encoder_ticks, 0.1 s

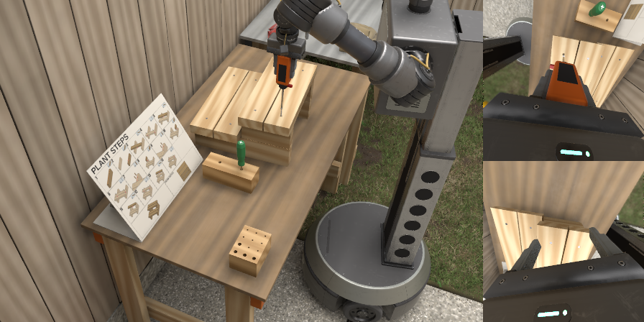R joints 122 42 -120 128 -70 13 69, 428 -290 313, 0 0 -100, -97 -23 0, 95. L joints 128 12 -109 118 -63 28 93, 424 78 397, 0 0 -100, 97 -22 0, 42. Torso joints 800. Base. Camera 318 1454 1338, 13 -70 -70, -98 -18 0
3433,2528,677,3504,1255,2200,2829,95,3508,2183,810,3386,1330,2370,3110,42,800,0,0,2048

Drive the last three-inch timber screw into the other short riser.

3432,2527,677,3499,1255,2201,2826,95,3496,2183,804,3387,1333,2357,3107,26,800,0,0,2048
